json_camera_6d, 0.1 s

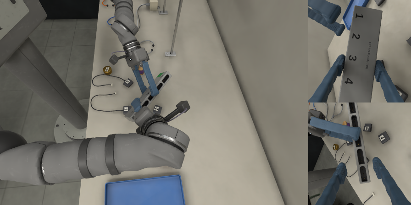R -35 26 564, -23 -24 94, 66 67 33, 60. L -18 -41 653, 35 91 19, -48 0 88, 64. Camera 1499, 4 -46 -89
{"right": {"position": [-0.035, 0.026, 0.564], "rotation": [0.712, -0.702, -0.007, 0.663, 0.669, 0.334], "gripper": 0.060}, "left": {"position": [-0.018, -0.041, 0.653], "rotation": [-0.801, 0.404, -0.442, -0.482, 0.003, 0.876], "gripper": 0.064}}

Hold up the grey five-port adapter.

{"right": {"position": [-0.029, 0.021, 0.566], "rotation": [0.708, -0.706, 0.005, 0.664, 0.667, 0.338], "gripper": 0.060}, "left": {"position": [-0.021, -0.041, 0.651], "rotation": [-0.812, 0.397, -0.427, -0.465, 0.002, 0.885], "gripper": 0.054}}
